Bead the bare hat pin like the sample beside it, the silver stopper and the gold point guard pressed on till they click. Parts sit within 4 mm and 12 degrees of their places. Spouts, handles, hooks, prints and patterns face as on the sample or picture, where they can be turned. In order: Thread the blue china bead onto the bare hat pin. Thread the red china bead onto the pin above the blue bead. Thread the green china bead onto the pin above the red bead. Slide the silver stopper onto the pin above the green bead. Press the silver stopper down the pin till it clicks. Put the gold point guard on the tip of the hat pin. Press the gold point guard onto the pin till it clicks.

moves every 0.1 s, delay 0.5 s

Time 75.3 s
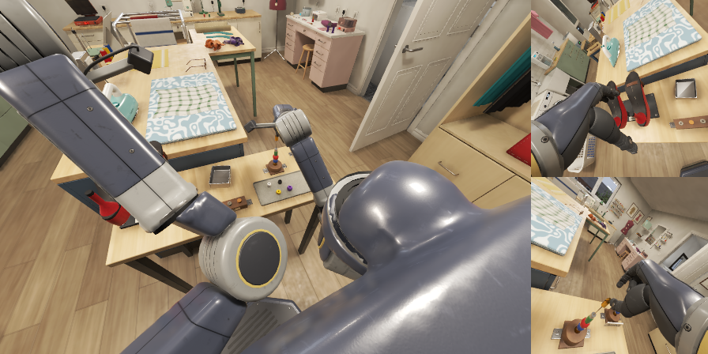C550 R510596388499588547498453588013t515527624i515568625m506543572r490541563l479539558e551622308 L428563321500600500563500423096t515512623i521394624m504394625r487393622l472396602e491562269

Rt539523492i500535497m498512532r500497515l500499504
Rt549542477i503559484m496555551r496523547l496508529
Rt534555462i509556477m497599527r492574548l487543544
Rt501556456i509535479m500594491r493601513l477575523
Rt490535471i508516487r497572487l485569497
Rt492515487i504508492l494538483
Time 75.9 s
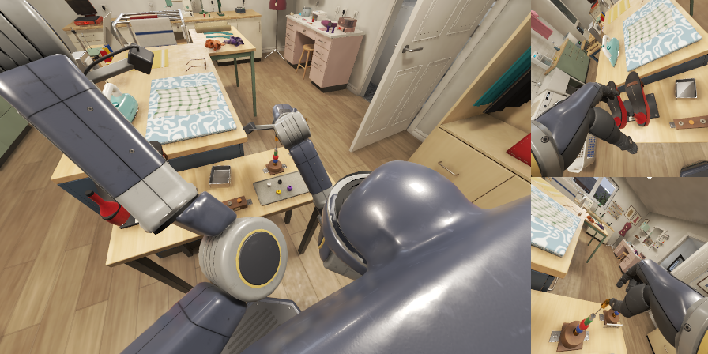C550 R509596388499588547498453588013t525530625i515574626m506543577r490540567l479539560e551622308 L428563321500600500563500423096t515512623i521394624m504394625r487393622l472396602e491562269

Rt493505498m500504496r500510491l501514489
R500500499t495502501l502507494
R499503502t496502500r500505496
R498508505t501500500r500502498e502501496
R497516510
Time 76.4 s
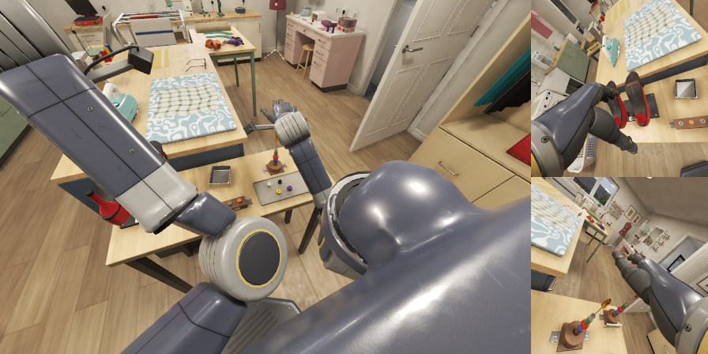C550 R510596388499588547498453588030t561601575i526640600m504651604r483636605l459613594e551622308 L428563321500600500563500423096t515512623i521394624m504394625r487393622l472396602e491562269

R496523514r500502498
R495528516t499500500r499503497
R495529516
R496530513t498501500r500502497
R497529508r500501499
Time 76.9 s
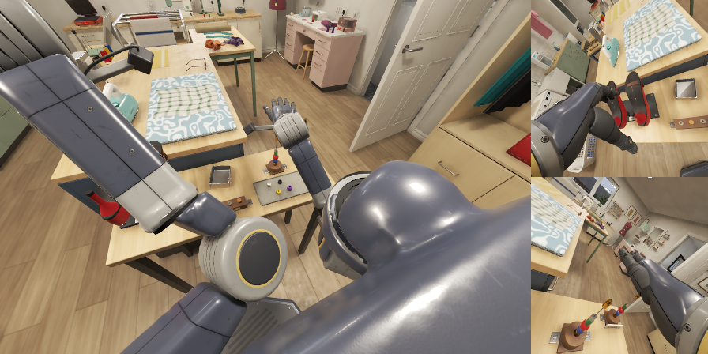C550 R509599390499588547498453588030t557603574i527643597m504653602r483644599l460623585e551623306 L428563321500600500563500423096t515512623i521394624m504394625r487393622l472396602e491562269

R499522503r500499501
R499514500e500503492
R499510499t501500500r500499501
R500510499
R500509499t499500500
